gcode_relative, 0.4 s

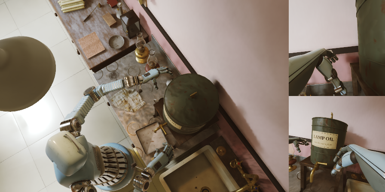R 495 -64 395, 5 56 -83, 95 23 21, 36, tips 17 63 127, 25 115 127, 6 115 127, -11 116 122, -28 119 106. L 652 354 335, 44 -43 -79, -88 -40 -27, 108, tips 16 -23 126, 25 -155 127, 6 -155 127, -11 -156 122, -28 -156 103. Camera 441 -186 1851, 4 30 -95, 96 -29 -5

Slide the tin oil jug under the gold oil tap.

T1 G91 G1 X0.0 Y0.0 Z0.0 A0.0 B0.0 C0.0 S35.9
T2 G91 G1 X-3.1 Y0.5 Z-10.9 A-1.0 B0.2 C-1.5 S108.0
